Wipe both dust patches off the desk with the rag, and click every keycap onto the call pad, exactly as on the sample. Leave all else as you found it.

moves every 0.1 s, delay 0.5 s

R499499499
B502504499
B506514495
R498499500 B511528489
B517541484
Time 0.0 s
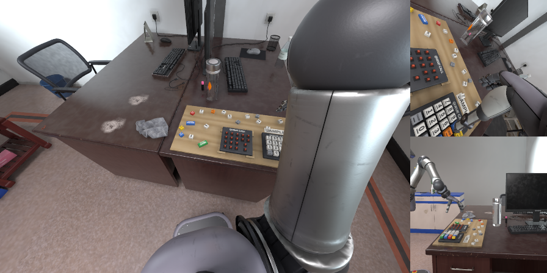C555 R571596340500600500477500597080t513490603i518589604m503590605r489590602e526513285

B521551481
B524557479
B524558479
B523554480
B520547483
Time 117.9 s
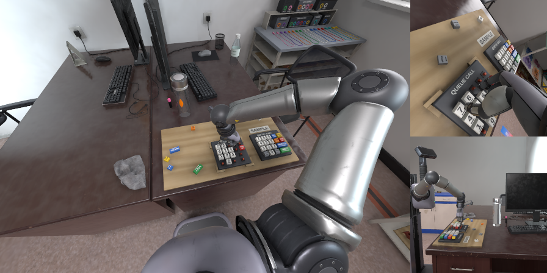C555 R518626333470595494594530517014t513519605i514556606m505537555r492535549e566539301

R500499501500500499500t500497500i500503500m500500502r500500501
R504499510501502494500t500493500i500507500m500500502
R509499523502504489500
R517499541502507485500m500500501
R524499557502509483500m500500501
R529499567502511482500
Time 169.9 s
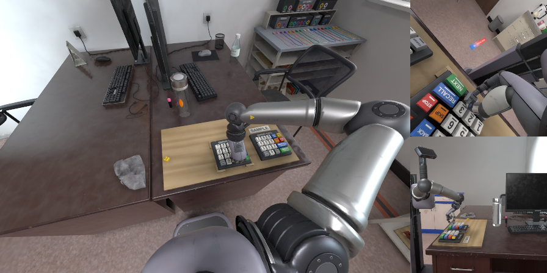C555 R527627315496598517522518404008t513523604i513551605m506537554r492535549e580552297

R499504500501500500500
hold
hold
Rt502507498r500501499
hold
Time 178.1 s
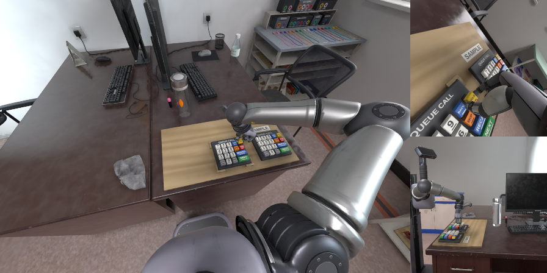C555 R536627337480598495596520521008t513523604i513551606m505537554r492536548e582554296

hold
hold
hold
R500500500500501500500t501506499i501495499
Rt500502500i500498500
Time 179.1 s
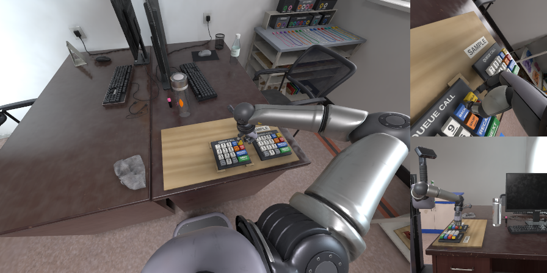C555 R537630337471595494594530518008t513523605i513551606m505537554r492536548e585557294

R501480500i500502500e505499494
R501482500t500502500i500503499m500500502r500499504
Ri500502499m500498504
Rm500500506r500499505
Rt499501500m500500504r500499504
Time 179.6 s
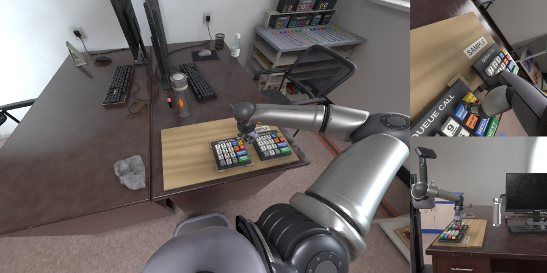C555 R537629337471595494594530518014t513519605i512555606m505537554r492536548e586557294

Rt499501500m500501503
hold
R499499499501501499500m500500502r500500501
R498499499501507496500
R498499498502516492500
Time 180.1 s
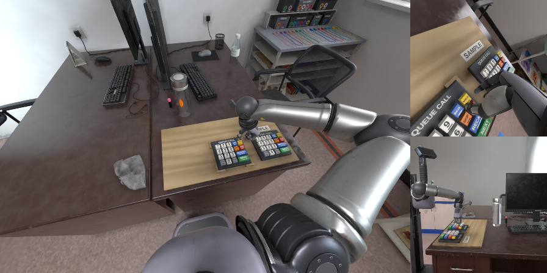C555 R537624337470595494594530518013t513521605i512558605m506536560r492534554e586556292

R497499498502529489500
R496499498501540487500
R496499499500547486500
R495499499499550486500
R495499499497551486500
R495499499495551486500
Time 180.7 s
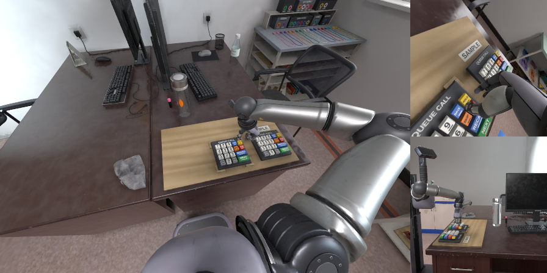C555 R537624337474597498596526510012t513522605i512558605m506536562r492534555e583554295

R496499500493551487500e470499519
R496500500492551489500e473502517
R497499501490551490500
R497499501489551492500
R497499501488551493500
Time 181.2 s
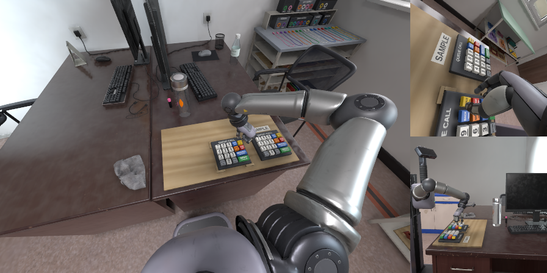C555 R537624337494600506587508451012t513522605i512558605m506536562r492534555e571552305

R498500502487550495500
R498500502487550497500
R499500501486549499500e511522500
R500499501486543500500
R501499501487534501500
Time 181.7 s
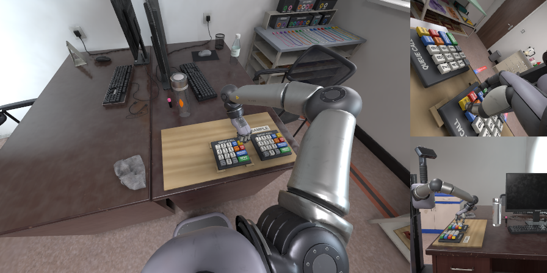C555 R536624337508600494543491410012t513522605i512558605m506536562r492534555e564553309

R500499501491522501500
R500500500495512501500
hold
hold
R499499499
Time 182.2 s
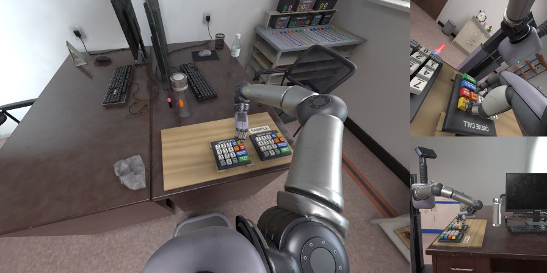C555 R536624337500596471474472408012t513522605i512558605m506536562r492534555e565562311

hold
hold
hold
Rt504501500i500503501m500500501
Rt524512498i499517500m499500512r500499506
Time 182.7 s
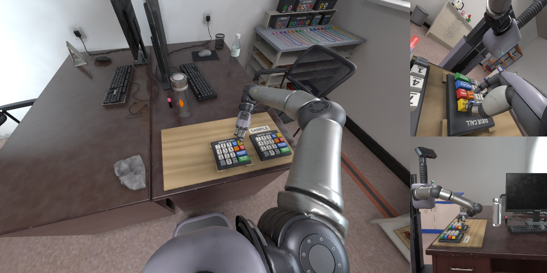C555 R536625337494594465461466414012t513522605i512558605m506536562r492534555e566563310

Rt539529487i502541493m497524538r498507528
Rt538543473i507552480m496568537r495541544
Rt517549464i510542477m497585512r492578526
Rt496540469m501564488r495575500
Rt489524481i504509492r499545485
Rt492508495i501500501m502506495r501515490
Rt497495504i495481516m500482510r501496503
Rt495482510i492454525m500442512r502459514
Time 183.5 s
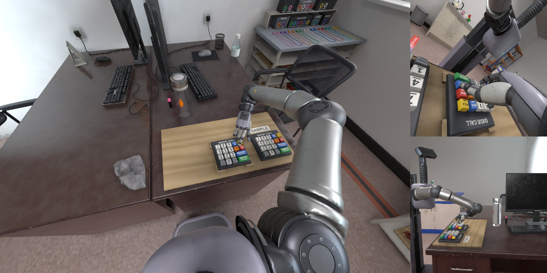C555 R535624337494594465461466414025t557555587i516605595m502579607r488555596e566563310

Rt486471510i493433518m501420484r505426495
Rt476463501i498442506m502438462r506431467
Rt477470494m502472463r504462456
Rt484480495i501486497r502490471
Rt492492497i500495498m500499493
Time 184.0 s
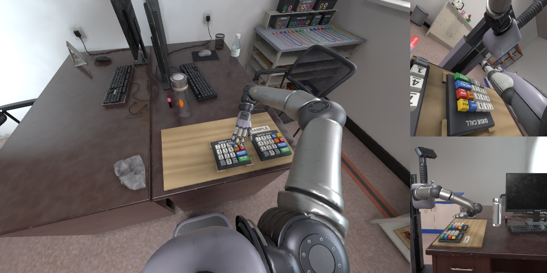C555 R535624337494594465462466414014t548582567i519608594m503611599r486611591e566563310

Rt497497499i500498499
R500501500t499498499
R500505502t498498499i500499500
R500509503i500499500
R500511503
